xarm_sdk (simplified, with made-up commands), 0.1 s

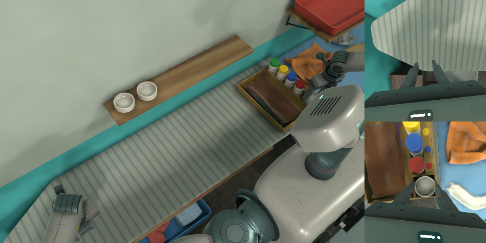R 383 -605 56, 17 -4 -98, -28 -96 0, 71. L 428 490 132, 11 1 -99, 11 -99 0, 45. Base. Camera -56 485 1312, 44 -36 -82, -61 -79 2
right.set_servo_cartesian([383.3, -604.7, 55.7, -179.7, -10.1, -16.2])
right.set_gripper_position(472)
left.set_servo_cartesian([428.5, 490.3, 132.2, 179.9, -6.1, 6.3])
left.set_gripper_position(300)
base.move(0.0, 0.0, 0.0)

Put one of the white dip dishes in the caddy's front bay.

right.set_servo_cartesian([383.3, -604.2, 49.8, -179.8, -10.1, -16.2])
right.set_gripper_position(446)
left.set_servo_cartesian([428.3, 490.6, 132.1, 179.9, -6.1, 6.3])
base.move(0.0, 0.1, 0.0)
